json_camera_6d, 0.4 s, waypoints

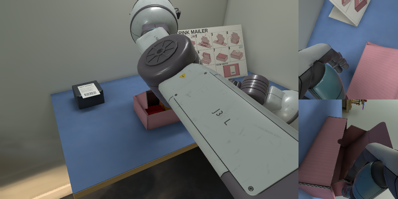R 175 -37 851, -22 -12 97, -97 -4 -23, 0, tips 21 44 152, 29 61 153, 6 63 154. L 24 -125 847, -12 99 0, -18 -2 -98, 106, tips 21 5 153, 30 -121 155, 6 -121 154. Base. Camera 541, 0 -84 -54
{"right": {"position": [0.175, -0.037, 0.851], "rotation": [-0.066, 0.992, 0.106, -0.973, -0.041, -0.227], "gripper": 0.000, "thumb": [0.021, 0.044, 0.152], "index": [0.029, 0.061, 0.153], "middle": [0.006, 0.063, 0.154]}, "left": {"position": [0.024, -0.125, 0.847], "rotation": [0.976, 0.118, -0.180, -0.179, -0.024, -0.984], "gripper": 0.106, "thumb": [0.021, 0.005, 0.153], "index": [0.030, -0.121, 0.155], "middle": [0.006, -0.121, 0.154]}, "base": [0.000, 0.000, 0.000]}

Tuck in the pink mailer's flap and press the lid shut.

{"right": {"position": [0.174, -0.037, 0.853], "rotation": [-0.065, 0.993, 0.102, -0.974, -0.041, -0.224], "gripper": 0.000, "thumb": [0.028, 0.066, 0.144], "index": [0.029, 0.048, 0.147], "middle": [0.006, 0.059, 0.152]}, "left": {"position": [0.023, -0.070, 0.888], "rotation": [0.956, 0.159, -0.245, -0.248, -0.005, -0.969], "gripper": 0.106, "thumb": [0.022, 0.005, 0.153], "index": [0.030, -0.121, 0.155], "middle": [0.006, -0.121, 0.154]}, "base": [0.000, 0.000, 0.000]}
